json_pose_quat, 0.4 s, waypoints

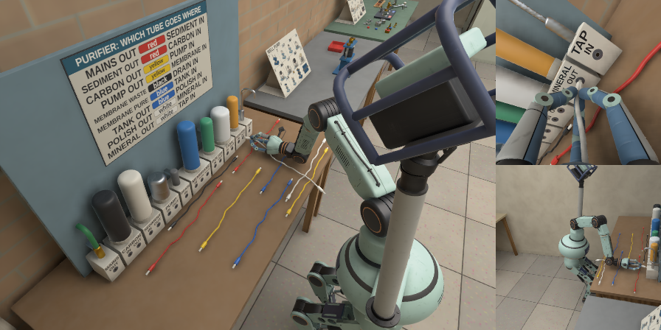R 606 -316 849, 100 2 -9, -9 0 -100, 3, tips 0 -10 148, 7 6 146, -7 6 147. Base. Camera 30 704 1766, 37 -63 -68, -86 -51 0
{"arm": {"position": [0.606, -0.316, 0.849], "rotation": [0.481, -0.526, 0.517, -0.474], "gripper": 0.003, "thumb": [0.000, -0.010, 0.148], "index": [0.007, 0.006, 0.146], "middle": [-0.007, 0.006, 0.147]}, "base": [0.000, 0.000, 0.000]}

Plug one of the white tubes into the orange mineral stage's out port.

{"arm": {"position": [0.622, -0.317, 0.842], "rotation": [0.474, -0.532, 0.524, -0.466], "gripper": 0.001, "thumb": [0.000, -0.005, 0.145], "index": [0.004, 0.002, 0.144], "middle": [-0.004, 0.002, 0.144]}}
